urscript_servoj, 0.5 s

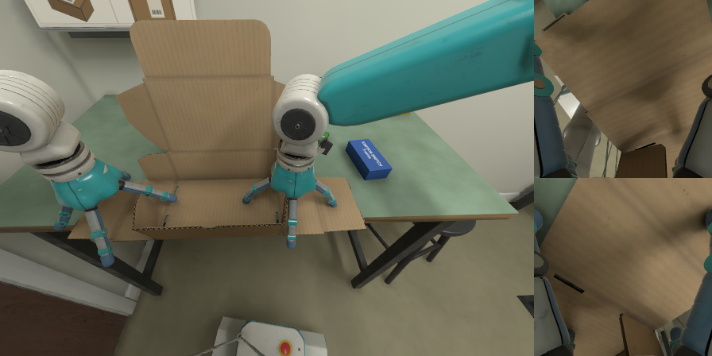R joints 71 10 -99 72 75 -62 -103, 391 -2 801, 1 0 -100, -100 -9 -1, 126, tips 0 -88 113, 89 0 113, 0 88 113, -89 0 112. L joints 30 63 -65 116 -126 72 86, 311 314 818, 0 0 -100, 90 44 0, 126, tips 0 92 110, 94 0 110, 0 -94 110, -96 0 108. Torso joints 550. Base. Head 8 48. Camera 153 11 1142, 66 9 -74, 14 -99 0
servoj([1.2346, 0.1735, -1.7263, 1.2617, 1.3103, -1.0734, -1.8001]) # right
rq_move(0) # right
set_thumb([0.000, -0.088, 0.113]) # right
set_index([0.089, 0.000, 0.113]) # right
set_middle([0.000, 0.088, 0.113]) # right
set_ring([-0.089, 0.000, 0.112]) # right
servoj([0.5201, 1.0942, -1.1377, 2.0194, -2.2045, 1.2503, 1.5079]) # left
rq_move(0) # left
set_thumb([0.000, 0.092, 0.110]) # left
set_index([0.094, 0.000, 0.110]) # left
set_middle([0.000, -0.094, 0.110]) # left
set_ring([-0.096, 0.000, 0.108]) # left
set_torso([0.550])
set_base([0.000, 0.000, 0.0000])
set_head([0.1397, 0.8372])

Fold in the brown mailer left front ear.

servoj([1.2179, 0.1552, -1.7425, 1.2390, 1.3075, -1.0735, -1.8010]) # right
set_index([0.072, 0.000, 0.122]) # right
set_middle([0.000, 0.089, 0.113]) # right
set_ring([-0.069, 0.000, 0.123]) # right
servoj([0.5497, 1.0173, -1.1443, 2.0008, -2.2213, 1.3011, 1.5458]) # left
set_thumb([0.000, 0.087, 0.114]) # left
set_index([0.086, 0.000, 0.115]) # left
set_middle([0.000, -0.086, 0.115]) # left
set_ring([-0.086, 0.000, 0.114]) # left
set_base([0.000, 0.000, 0.0001])
set_head([0.1411, 0.8364])
